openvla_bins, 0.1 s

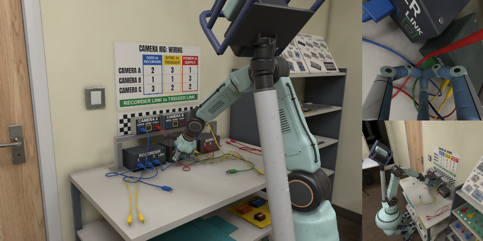R -10 171 1256, -28 68 67, 55 -46 70, 1, tips 0 -9 133, 7 4 130, -7 7 134. Base. Camera 1296, 0 -98 -20

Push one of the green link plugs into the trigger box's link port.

128 127 127 128 128 128 30 128 125 128 130 129 129 125 130 129 128 128 128
